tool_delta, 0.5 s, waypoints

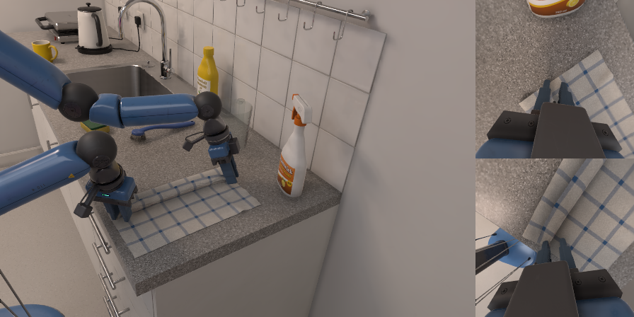R -241 605 677, 4 96 26, 99 0 -17, 21. L 25 604 857, 34 94 -4, -15 1 -99, 20. Camera 631, 4 53 84, 100 -7 0

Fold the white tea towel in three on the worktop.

R479511471495500517500 L533511488500506500500
